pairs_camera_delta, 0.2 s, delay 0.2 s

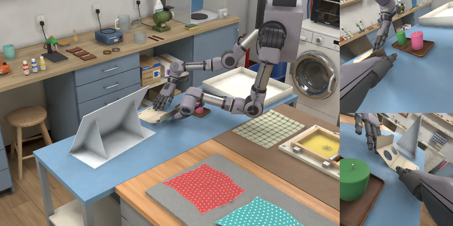R 3 -39 2584, 11 89 44, -66 40 -64, 31, tips 55 104 74, 30 143 97, 5 157 98, -20 147 95, -44 122 86. L 101 71 2352, 26 81 53, 49 36 -79, 30, tips 56 -104 74, 30 -144 97, 5 -153 102, -20 -145 97, -44 -123 85. Base. Camera 1212, 0 -87 -49

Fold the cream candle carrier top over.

R: position x=+5 y=+5 z=+5 rotation rx=+1.2 ry=+1.3 rz=-1.4 grip=-15 thumb thumb_x=+1 thumb_y=+0 thumb_z=+1 index index_x=+0 index_y=+1 index_z=-1 middle middle_x=+0 middle_y=-10 middle_z=+11 ring ring_x=+1 ring_y=-6 ring_z=+7 little little_x=+0 little_y=+0 little_z=+0 | L: position x=-6 y=-5 z=+13 rotation rx=+0.0 ry=+0.2 rz=+0.1 grip=-1 thumb thumb_x=+0 thumb_y=+0 thumb_z=+0 index index_x=+0 index_y=+1 index_z=+0 middle middle_x=+0 middle_y=+0 middle_z=+0 ring ring_x=+0 ring_y=+0 ring_z=+0 little little_x=+0 little_y=+0 little_z=+0 | base forward=+0 left=+0 turn_left=+0.0
